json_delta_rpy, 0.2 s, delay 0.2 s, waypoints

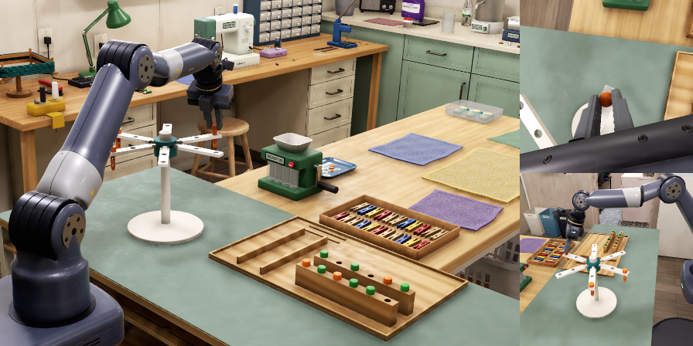R 718 217 271, 36 19 -91, 43 -90 -2, 17. Base. Camera -689 -1161 869, 71 61 -35, 66 -75 4

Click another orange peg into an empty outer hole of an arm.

{"arm": {"position": {"x": -1.1, "y": -0.2, "z": -26.3}, "grip": 0.07}, "base": {"forward": 0.0, "left": -0.1, "turn_left": 0.0}}
